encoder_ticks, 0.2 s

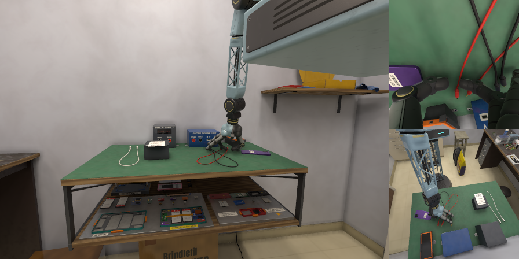R joints 6 63 -5 100 -24 -2 -40, 769 -149 829, 30 -11 -95, 55 83 7, 19, tips 0 -22 158, 30 125 157, 0 20 160, -30 123 159. Torso joints 696. Camera -81 423 1076, 92 -38 -12, -38 -92 1
2120,2770,1986,3189,1774,2024,1597,19,0,-22,158,30,125,157,0,20,160,-30,123,159,696

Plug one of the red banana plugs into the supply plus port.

2124,2771,1989,3187,1769,2025,1594,19,0,-22,158,30,126,156,0,20,159,-30,125,157,696
